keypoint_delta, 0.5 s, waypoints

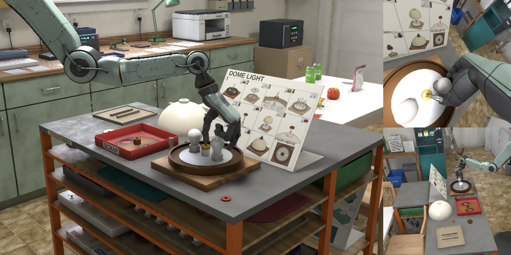R 80 496 1351, -24 97 8, 93 25 -28, 38, tips 19 17 148, 19 95 150, 8 52 89, -13 48 79. Base. Camera 606, 0 31 95, 100 1 0

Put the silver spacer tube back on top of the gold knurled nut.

R482449504517505496487496507t500512500i501487500m500500500r500500500 B500500500
